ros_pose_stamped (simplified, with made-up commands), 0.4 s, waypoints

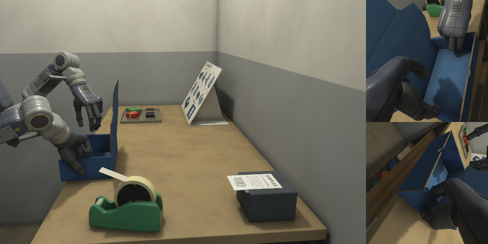R 546 -124 34, 40 -6 -91, -2 100 -7, 4, tips 16 45 122, 23 64 124, 6 64 123, -10 43 56, -22 42 51. L 531 61 121, 0 0 -100, -71 70 0, 60, tips 15 -9 124, 24 -84 125, 6 -84 125, -10 -40 66, -21 -39 60. Base. Camera 768 -1007 422, 8 96 -27, 100 -9 -1
right_pose: {position: {x: 0.5464, y: -0.1237, z: 0.0336}, orientation: {x: -0.015, y: 0.978, z: -0.031, w: 0.206}}
right_gripper: {position: 0.0039}
right_thumb: {thumb_x: 0.0159, thumb_y: 0.0451, thumb_z: 0.1223}
right_index: {index_x: 0.0232, index_y: 0.0640, index_z: 0.1242}
right_middle: {middle_x: 0.0056, middle_y: 0.0641, middle_z: 0.1231}
right_ring: {ring_x: -0.0099, ring_y: 0.0432, ring_z: 0.0562}
right_little: {little_x: -0.0218, little_y: 0.0418, little_z: 0.0508}
left_pose: {position: {x: 0.5314, y: 0.0614, z: 0.1206}, orientation: {x: -0.384, y: 0.923, z: -0.002, w: 0.000}}
left_gripper: {position: 0.0601}
left_thumb: {thumb_x: 0.0146, thumb_y: -0.0093, thumb_z: 0.1244}
left_index: {index_x: 0.0235, index_y: -0.0845, index_z: 0.1254}
left_middle: {middle_x: 0.0063, middle_y: -0.0844, middle_z: 0.1253}
left_ring: {ring_x: -0.0097, ring_y: -0.0401, ring_z: 0.0659}
left_little: {little_x: -0.0209, little_y: -0.0391, little_z: 0.0595}
base: {forward: 0.0000, left: 0.0000, turn_left: 0.000}

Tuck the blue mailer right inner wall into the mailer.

right_pose: {position: {x: 0.6034, y: -0.1136, z: 0.0300}, orientation: {x: -0.011, y: 0.978, z: -0.034, w: 0.208}}
right_gripper: {position: 0.0000}
right_thumb: {thumb_x: 0.0182, thumb_y: 0.0678, thumb_z: 0.1107}
right_index: {index_x: 0.0220, index_y: 0.0541, index_z: 0.1212}
right_middle: {middle_x: 0.0058, middle_y: 0.0555, middle_z: 0.1198}
right_ring: {ring_x: -0.0101, ring_y: 0.0435, ring_z: 0.0567}
right_little: {little_x: -0.0215, little_y: 0.0419, little_z: 0.0509}
left_pose: {position: {x: 0.5213, y: 0.1973, z: 0.1351}, orientation: {x: -0.598, y: 0.802, z: 0.004, w: -0.001}}
left_gripper: {position: 0.0598}
left_thumb: {thumb_x: 0.0146, thumb_y: -0.0091, thumb_z: 0.1244}
left_index: {index_x: 0.0237, index_y: -0.0851, index_z: 0.1256}
left_middle: {middle_x: 0.0064, middle_y: -0.0841, middle_z: 0.1252}
left_ring: {ring_x: -0.0098, ring_y: -0.0401, ring_z: 0.0653}
left_little: {little_x: -0.0214, little_y: -0.0392, little_z: 0.0589}
base: {forward: 0.0001, left: -0.0001, turn_left: -0.001}
